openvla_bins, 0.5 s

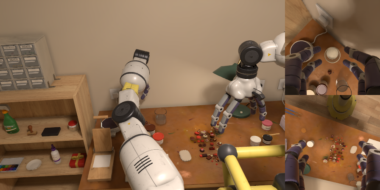R 460 119 1121, 6 87 50, -94 22 -27, 202, tips 29 -117 235, 29 116 235, -29 116 235, -29 -116 235. L -61 17 1600, -16 71 69, 73 -38 56, 88, tips 30 57 234, 29 -57 235, -29 -57 235, -29 57 235. Camera 958, -6 -87 -50

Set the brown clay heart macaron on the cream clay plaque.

128 128 128 128 128 128 255 128 128 128 128 128 128 128 128 128 128 128 128 139 139 113 122 123 120 77 128 117 120 128 141 116 128 140 116 128 116 116
